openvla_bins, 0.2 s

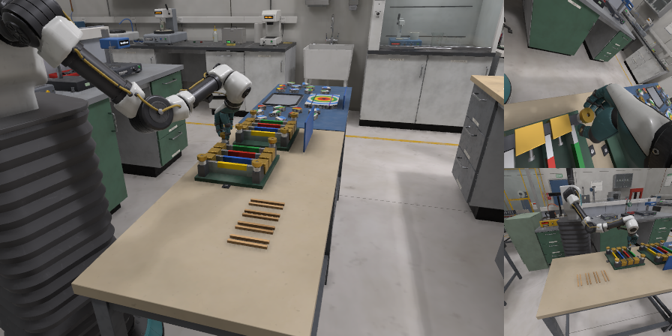R -103 -124 1306, 2 90 43, -49 -36 79, 34, tips 15 23 124, 21 72 125, 4 71 125, -12 73 122, -28 74 110. Base. Camera 1381, -1 -90 -43

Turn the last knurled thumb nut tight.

129 128 128 127 78 104 90 128 128 128 128 128 128 128 128 128 128 128 128 128 128 128 128 128 128
